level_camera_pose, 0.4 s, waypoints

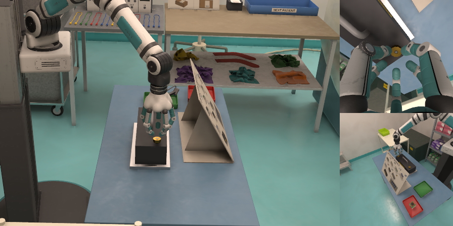R -11 832 1512, 0 100 0, -6 0 -100, 40, tips 0 -28 146, 26 -9 146, 17 23 146, -17 23 147, -26 -9 147. Base. Camera 1802, 2 45 89, 100 -4 0
R497708628500600500494500400040t500500500i500500500m500500500r500500500l500500500 B500500500

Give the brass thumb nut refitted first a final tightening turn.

R497718628500600500494500400041m499500500
